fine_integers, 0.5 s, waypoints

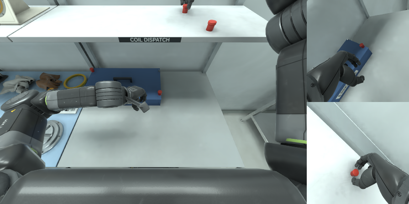R 647 -135 452, 0 0 -100, 99 17 0, 36, tips 15 21 124, 24 72 125, 7 72 125, -10 40 66, -22 39 59. L 351 67 147, 0 0 -100, -91 42 -1, 36, tips 15 -21 125, 23 -72 125, 6 -73 125, -10 -40 66, -21 -39 59. Base. Head 0 54. Camera 83 0 575, 55 0 -83, 0 -100 0
64685,-13452,45215,20223,24010,1,3605,1455,2110,12438,2406,7228,12542,651,7203,12530,-983,4030,6609,-2158,3913,5927,35084,6730,14743,-16897,26448,-64,3648,1517,-2089,12479,2338,-7217,12525,595,-7259,12531,-967,-4022,6588,-2133,-3921,5922,0,0,0,5,9485

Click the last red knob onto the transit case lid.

64742,-13424,44707,20239,24007,25,2901,1455,2710,12438,2406,6628,12542,651,6603,12530,-994,4067,6533,-2139,3923,5929,35070,6751,14747,-16899,26449,-71,3605,1533,-2097,12481,2340,-7210,12528,592,-7327,12545,-969,-3973,6525,-2112,-3930,5916,3,-2,0,-6,9482
